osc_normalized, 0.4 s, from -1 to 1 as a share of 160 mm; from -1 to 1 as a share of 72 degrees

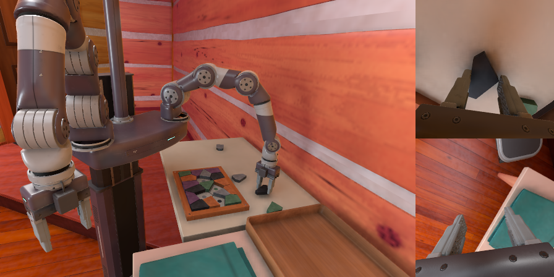R 308 -382 251, -1 0 -100, 1 100 0, 65. L 455 361 33, 0 0 -100, 99 -13 0, 46. Base. Camera 731 -504 614, -53 76 -38, 80 59 5

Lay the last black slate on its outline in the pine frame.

[0.000, 0.000, 0.000, 0.000, 0.000, 0.000, -0.38, -0.067, -0.112, 0.195, 0.001, 0.000, 0.094, 0.19, 0.000, 0.000, 0.000]
